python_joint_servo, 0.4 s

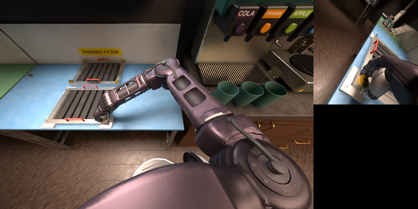R joints 84 6 -113 89 61 -34 37, 453 159 45, 0 -1 -100, 43 90 -1, 26, tips 5 19 103, 22 57 105, 5 59 105, -8 35 48, -18 34 44. Torso joints 665. Base. Head -20 56. Camera 118 -26 574, 53 -19 -83, -34 -94 0
arm.servo_j([1.467, 0.099, -1.979, 1.555, 1.058, -0.589, 0.645])
arm.gripper.move(0.026)
arm.move_thumb(0.005, 0.019, 0.103)
arm.move_index(0.022, 0.057, 0.105)
arm.move_middle(0.005, 0.059, 0.105)
arm.move_ring(-0.008, 0.035, 0.048)
arm.move_little(-0.018, 0.034, 0.044)
torso.move(0.665)
base.move(0.000, 0.000, 0.000)
head.move(-0.349, 0.976)

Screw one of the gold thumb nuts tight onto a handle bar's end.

arm.servo_j([1.499, 0.085, -2.024, 1.454, 1.546, -0.458, -0.005])
arm.gripper.move(0.027)
arm.move_thumb(0.012, 0.019, 0.104)
arm.move_index(0.020, 0.059, 0.105)
arm.move_middle(0.005, 0.058, 0.105)
arm.move_ring(-0.008, 0.034, 0.053)
arm.move_little(-0.018, 0.033, 0.049)
head.move(-0.347, 0.975)
